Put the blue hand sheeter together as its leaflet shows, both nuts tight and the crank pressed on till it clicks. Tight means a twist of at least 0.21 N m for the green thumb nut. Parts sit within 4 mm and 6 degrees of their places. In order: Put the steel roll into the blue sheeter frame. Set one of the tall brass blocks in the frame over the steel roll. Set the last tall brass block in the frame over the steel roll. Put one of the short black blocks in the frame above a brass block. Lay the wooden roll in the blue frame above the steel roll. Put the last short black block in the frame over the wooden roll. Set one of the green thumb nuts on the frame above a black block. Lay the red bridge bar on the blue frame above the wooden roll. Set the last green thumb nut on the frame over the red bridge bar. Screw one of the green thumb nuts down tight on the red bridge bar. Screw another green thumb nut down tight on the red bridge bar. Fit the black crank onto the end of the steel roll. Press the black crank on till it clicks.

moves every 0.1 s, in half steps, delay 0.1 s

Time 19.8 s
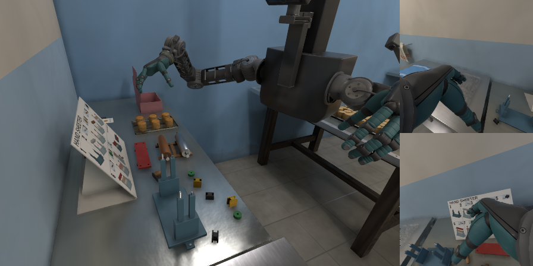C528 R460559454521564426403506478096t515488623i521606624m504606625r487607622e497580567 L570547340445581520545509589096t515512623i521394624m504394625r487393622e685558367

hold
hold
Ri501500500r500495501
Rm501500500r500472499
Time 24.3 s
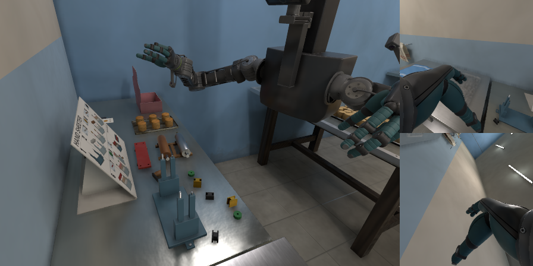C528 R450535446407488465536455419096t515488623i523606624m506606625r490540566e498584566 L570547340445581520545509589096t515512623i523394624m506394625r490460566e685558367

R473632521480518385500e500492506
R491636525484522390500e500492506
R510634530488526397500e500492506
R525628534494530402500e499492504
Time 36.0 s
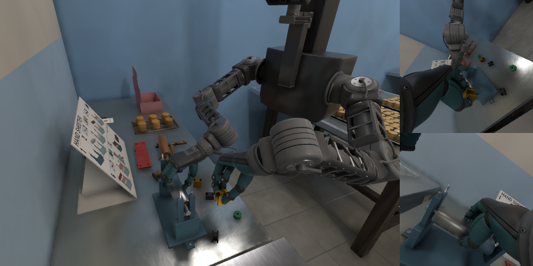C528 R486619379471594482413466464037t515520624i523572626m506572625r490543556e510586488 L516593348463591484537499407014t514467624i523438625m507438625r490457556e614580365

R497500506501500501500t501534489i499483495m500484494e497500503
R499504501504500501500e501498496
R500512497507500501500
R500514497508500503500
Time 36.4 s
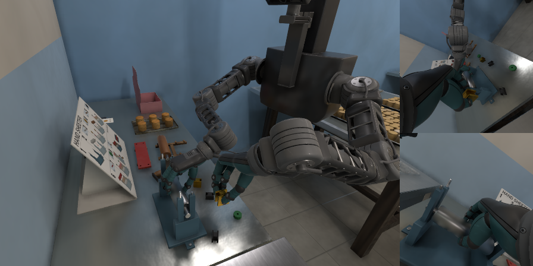C528 R486620379470594483413466463037t515520624i524572626m507572625r490543556e510586488 L516593348463591484537499407014t514467624i523438625m507438625r490457556e614581365

R500508497
hold
hold
R499500499t500526493i499488497m499488496 L470494512
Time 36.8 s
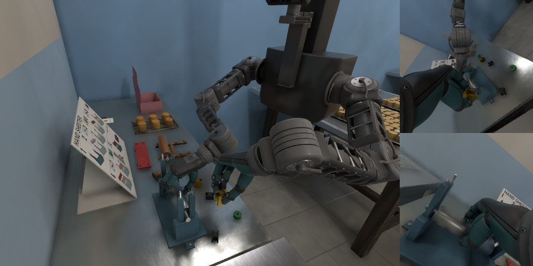C528 R486622379469594486414466462037t515520624i524572625m507572625r490543556e511586487 L516593348463591484537499407014t514467624i523438625m507438625r490457556e614580365

Rt500509499i500496499m500496499 L443490528t503475490i499512496
Rt500499500i500501500m500501500 L426486539
R500496500t500497500i500503500m500503500 L429488536t503476491
R510476504t500496499i500505500m500506500 L433488535500500500500i498511496
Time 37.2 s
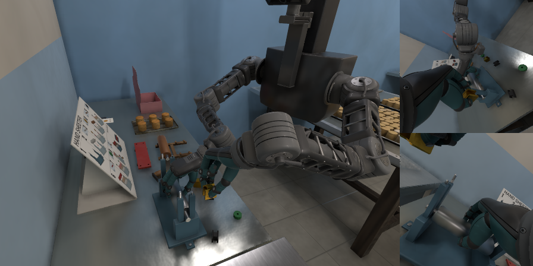C528 R486622379469594486414466462042t515517625i524573625m507573625r490543556e511586487 L503591355463591484537499407014t515467624i524439625m507438625r490457556e603577369

R515454510501496501500t500491500i500511500m500511500r500498504 L440490531t502477491m498512494
R517458523507486501500t500493500i500508500m500508500r500499505 L460492522
R517480534514476503500t500507500i500495500m500495500r500498510 L480496511
R515496538516472504500t500507500i500492500m500492500
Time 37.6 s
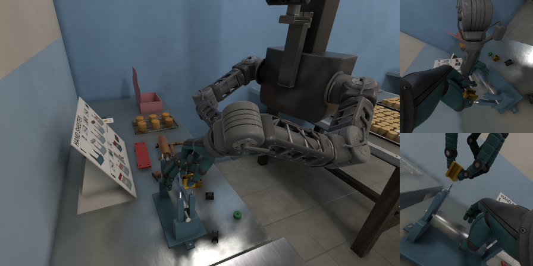C528 R489614383469594488418467453055t515511624i524581626m507581625r490541561e507584491 L494590360463592484537499407014t515467624i524438625m505438624r490457556e595573374

R514502534516474504500t500505500i500499500m500499500e470492541
R511504531516474504500t501512498i499496499m500496498r500500499
R510502530514474503500t500504500i500496500m500496500r500500501
R511504531514476503500t500503500m500495500
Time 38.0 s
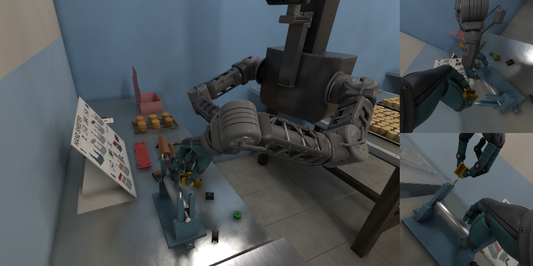C528 R492615390468594491430470435036t516523624i523573625m507574624r490540565e501583500 L494589360463591484537499407014t515467624i524438625m505438624r490457556e595573374

R511506531514476503500t500501500i500499500m500499500r500500501
R512508530516474504500t501514498i499494499m499495499r500500498
R512510533516472504500t500503500i500497500m500498500r500500499
R512512535517470503500t500508498i500494499m500494499r500500498
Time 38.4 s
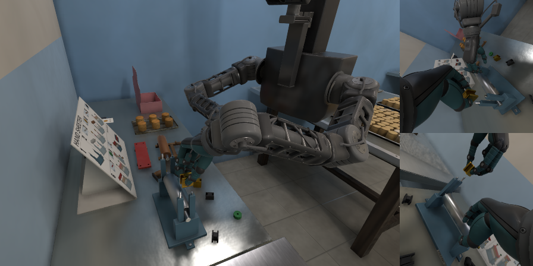C528 R494616396466594495442475422026t516529623i523569625m506570624r490540565e497582507 L494590360463591484537499407014t515467624i524438625m505438624r490457556e595573374

R512514538517470503500t499492502i501503501m500502501r500500501
R514516540518468504500t499494501
R515516541518466504500e481484541
R515516541518466504500t500497500
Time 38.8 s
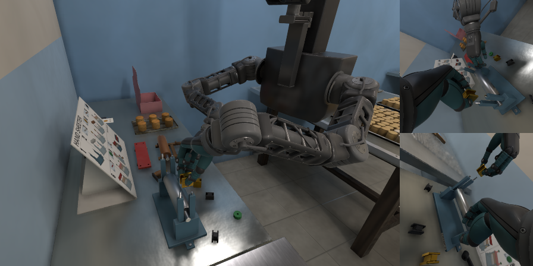C528 R497620406464593499466486407032t515523624i524571626m506571625r490540566e493580516 L494590360463591484537499407014t515467624i524438625m505438624r490457556e595573374

R514514540518468504500
R515514538518468504500
R514514534516470504500
R510510524511480503500
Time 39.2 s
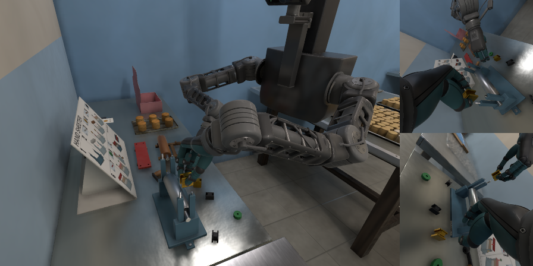C528 R500623414460592502488497401034t515522624i524571626m506571625r490540566e491578523 L494589360463591484537499407014t515467624i524438625m505438624r490457556e595573374

R504504513507492501500
R500500503503498500500
hold
hold
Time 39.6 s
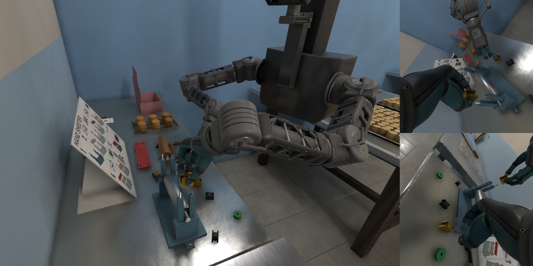C528 R501623415459591503492500400034t515522624i524571626m506571625r490540566e491577524 L494589360463591484537499407014t515467624i524438625m505438624r490457556e595573374

hold
R504524493500498500500 L500508494500498497500
R510546487500496500500 L499520490499498496500t501477492
R510558487500496500500 L499530493
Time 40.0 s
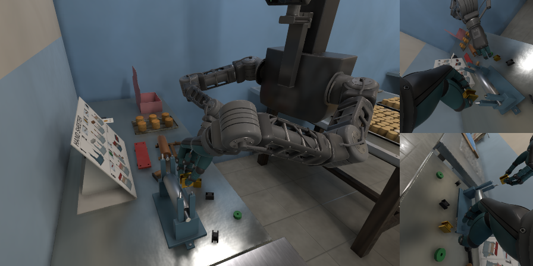C528 R501628414459591503494500400034t515522624i524571626m506571625r490540566e492580523 L494591359464592484538498407014t515467624i524438625m505438624r490457556e595573374

R507552490500496500500e509520492 L500532497
R504548496e506514494 L500530500
R503536497t500506500i500492500m500494500 L500526500
R500526500t500512500i500487500m500488500 L500524500
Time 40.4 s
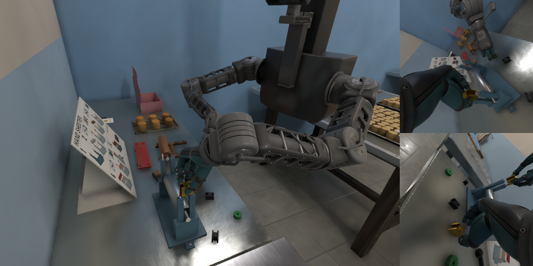C528 R503638413459591502495500400032t515523624i524570626m506570626r490540566e493583522 L494598358465592483538498407014t514468624i524439625m505438624r490457556e596576374

R500514500t500512500i500493499m500488500 L500518500
Rt500504500i499494499m500494500 L500512500
Rt501503499i499495499m500499499
Rt502513495i498490497m500495496r500500498
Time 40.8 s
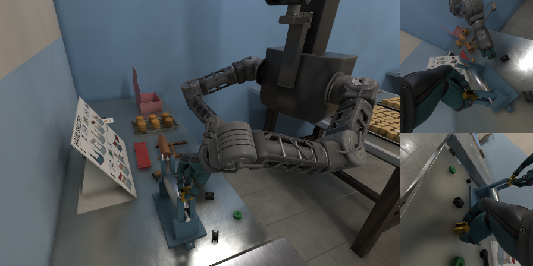C528 R503639413459591502495500400017t515530625i524562626m506561626r490540566e493584522 L494601358464592483538498407014t514468624i524439625m505438624r490457556e596578374

Rt503523491i498487495m500490494r500500497
Rt503525490i498487495m499489495
Ri498486496m499490496r500500497
R499494499i498486495r500500497 L501504499
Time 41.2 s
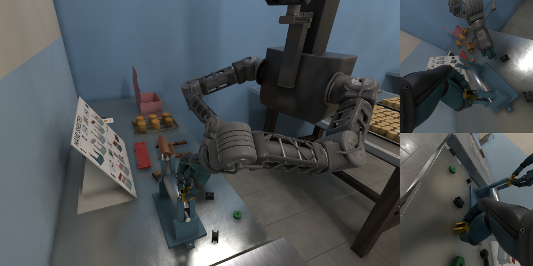C528 R503640413459591502495500400014t515531624i524560625m506561624r490540563e493584522 L494601358465592483538498407014t514468624i524439625m505438624r490457556e596578374

R496468499500496500500 L501528499
R493436496500490500500m500489495r500500497 L500552497
R487410493500484500500 L500558497
R483400491500480500500e484444507 L500546497
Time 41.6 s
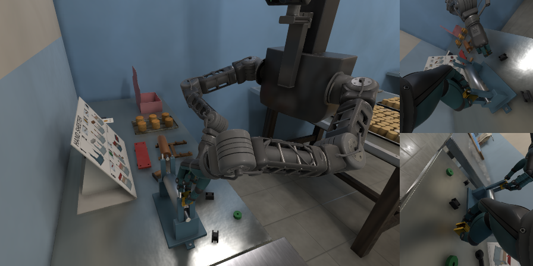C528 R502631412459591500500500400014t515531624i525560626m507561625r490541560e491579523 L494608358465592484538498407014t514467624i524438625m505438624r490457556e597581375

R480396491500480500500t503524491r500501498e484440510 L500532497
R479398490500478500500 L500526497t501483494i499509497m500509496
R473406487499478499500 L500516497t500494498i500503499m500503499
R466414483499480499500r500501499 Lt500501500i500499500m500499500
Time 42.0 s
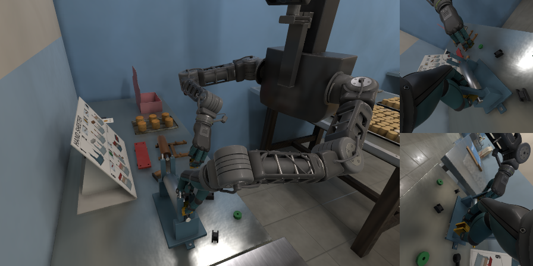C528 R497608410460591493518500402014t515531624i525559626m507561625r490541557e489568525 L494614358464592484538498407015t514468624i524438625m505438624r490457556e598584376

R448422476500480500500 Lt500503500i500496500m500497500
R434426467500478500500 L500498497t500505500i500494500m500495500
R425438464500478500500t504524491r500501499 L500474497t500511499i500489500m500490500r500502505
R427452465500480500500 L500446500501498499500t501508500i500488501e496470490
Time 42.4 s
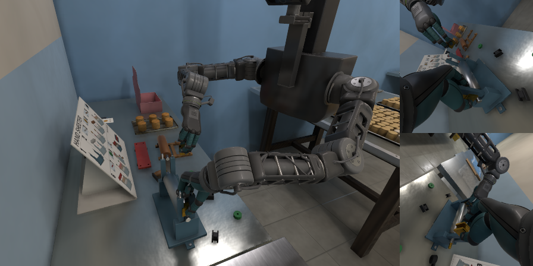C528 R486594405462592488531500405014t515531624i525559626m507561625r490542557e489562521 L494614358464592483538498407022t514472624i524435625m505434625r490457556e597583375

R451470476499486501500 L500424500507488493500i500495500m501497500r500502509
R476486487 L503420497514476489500i500500501r500501507
L506422500517470489500i500503500
L510428499518468487500t500499500m500500501
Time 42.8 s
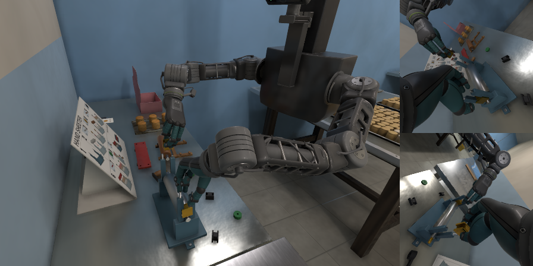C528 R477589400463591484538500408014t515531624i525560626m507561625r490543556e489561517 L495599358471595486548501412036t515478624i524427626m506429625r490460565e596576373

L516444496518468487500
L524464493518468487500
L535490493518468487500
L542510492518468487500
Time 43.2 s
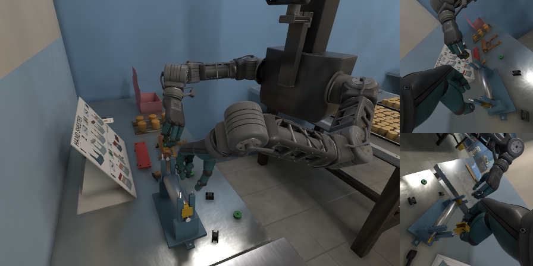C528 R477589400463591484538500408014t515531624i525560626m507561625r490543556e489561518 L499589357482598492568506427034t515478624i524429625m506428626r490460566e600574371

L550534491518468487500
L551548489518468487500
L544562490518468487500
Rt505524491 L534566492518468487500
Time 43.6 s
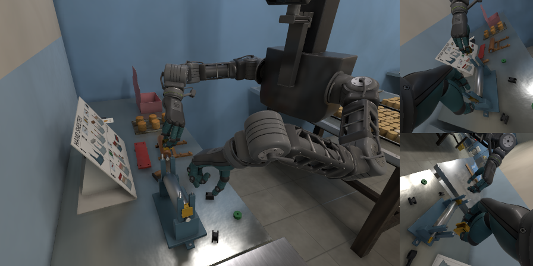C528 R477589400463591484538500408014t515531624i525560626m507561625r490543556e489561518 L509596355492600502584508446034t515478624i524429625m506428626r490460566e610583368

L524570493518468487500
L516570493517468489500
L510574496517470489500e525530503
L509578494518470487500e521526504
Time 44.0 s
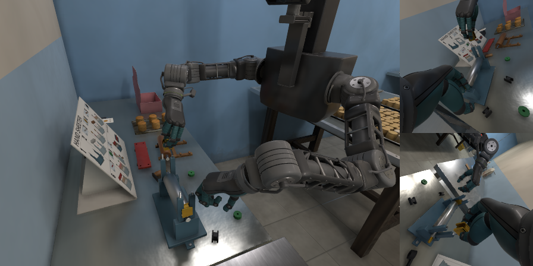C528 R477589400463591484538500408014t516531624i525560626m507561625r490543556e489561518 L515613355500599516595505470034t515478624i524429625m506428626r490460566e617591368

L507578496518470487500
L506570497516472490500
L503546497510480493500
L501522499
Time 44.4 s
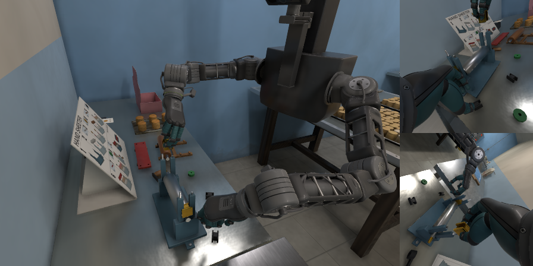C528 R477589401463591484538500408014t516531624i525560626m507561625r490543556e489561518 L516627354503596527599500489034t515478624i524429625m506428626r490460566e620596370

R499498499
L500502500500500500500
L500500500
hold
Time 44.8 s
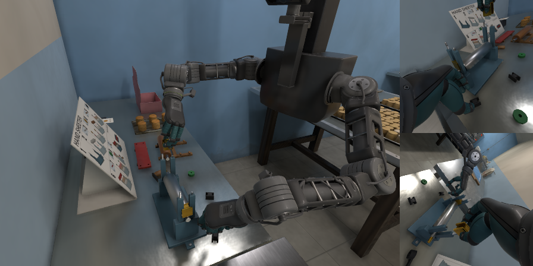C528 R477589400463591484538500408014t516531624i525560626m507561625r490543556e489561517 L516628354503596527599499490034t515478624i524429625m506428626r490460566e620596370

R500502500 L500502500
R500510500501498499500 L497518506
R500522497503496497500 L493538513500498500500
R500530497 L491550514
R500532500 L493548510
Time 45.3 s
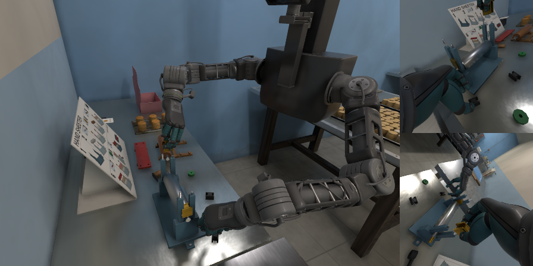C528 R477592400464592485540500408014t516531624i525560626m507561625r490543556e490563517 L515633356503596527600499491034t515478624i524429625m506428626r490460566e620599372

R499530501 L497538506
R500526500 L500532503t500495500i500506500m500507500
R500524500e500506503 L500522500t500488500i500512500m500513500
R500520500e499498501 L499512499i500512500
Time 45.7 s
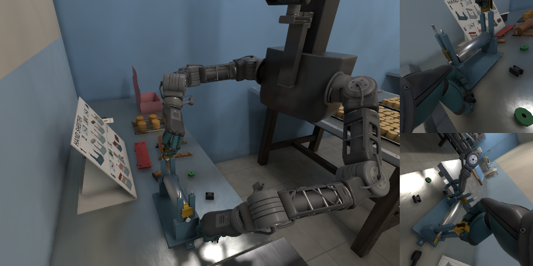C528 R478598400464592484540500408014t516531624i525560626m507560625r490543556e490565518 L515640357503596527600500491029t515475624i524431625m506432626r490460566e620601373

Re500504503 Lt500497499i500502499m500502499
R501514501 Lt501490497i499503498m500504497r500500498
Lt502480493i498507497m500508496r500500497
Lt502476491i498511496m499512495
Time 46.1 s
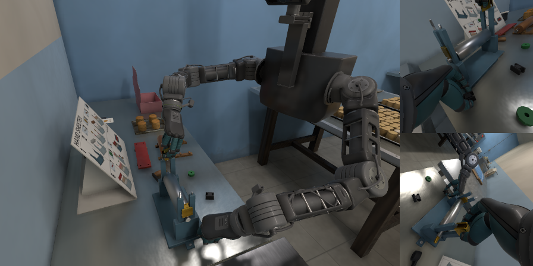C528 R477599400464592484540500408014t515531624i525559625m507561625r490543556e490565518 L514641357503596527600500491015t516468624i524437625m506438625r490460565e619601373

Li498512496r500500497
Lm499512495r500500497
hold
Li499512496r500500497
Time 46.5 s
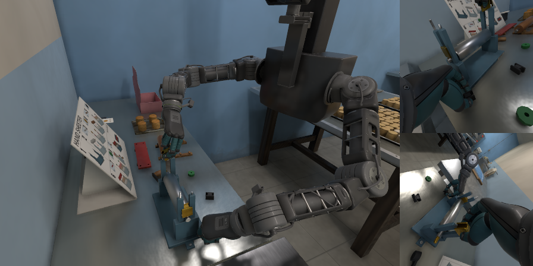C528 R477599400464592484540500408014t515531624i525559625m507561625r490543556e490565518 L514641357503596527600500491014t515467624i523438625m506438625r490460561e619601373

Rt506524491m498490496 L504502501
hold
Lr500499497
L501500501
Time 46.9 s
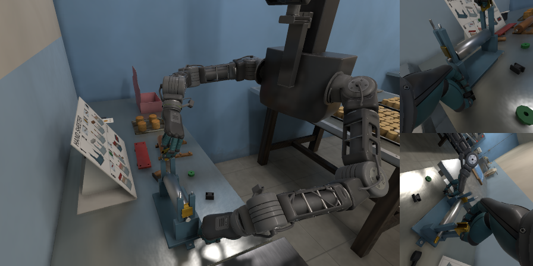C528 R477599400464592484540500408014t515531624i525559625m505560625r490543556e490565518 L515641357503596527600500491014t515467624i524438625m506438625r490459559e620601373

hold
Lr500499499
R503506503
R501500501
